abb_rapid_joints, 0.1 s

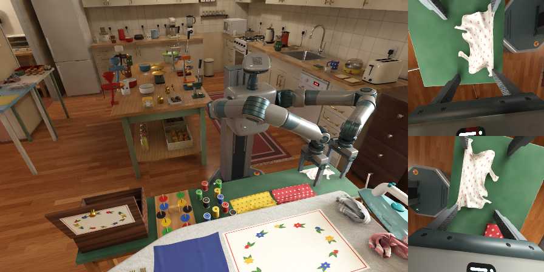R joints 116 -1 -120 91 -60 61 -13, 549 99 813, -1 2 -100, 100 2 -1, 108. L joints 106 50 -106 113 99 -82 -27, 550 266 813, -1 -2 -100, -100 -3 1, 96. Torso joints 525. Base. Camera 1226 -654 1633, -81 23 -54, 29 96 -3
T_ROB_R: MoveAbsJ [116.1,-1.4,-119.6,91.5,-60.4,61.4,-13.0], vmax, fine, tool0;
T_ROB_R: g_MoveTo 107.9;
T_ROB_L: MoveAbsJ [105.7,50.0,-106.3,113.1,98.6,-81.6,-27.0], vmax, fine, tool0;
T_ROB_L: g_MoveTo 95.7;
Set_torso [524.7];
Set_base [0.0,0.0,0.0];

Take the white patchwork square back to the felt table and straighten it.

T_ROB_R: MoveAbsJ [115.7,-1.4,-120.3,91.2,-60.8,61.5,-12.9], vmax, fine, tool0;
T_ROB_R: g_MoveTo 108.1;
T_ROB_L: MoveAbsJ [105.3,50.1,-106.7,113.0,97.7,-81.5,-27.4], vmax, fine, tool0;
Set_torso [523.6];
Set_base [0.2,0.1,0.0];
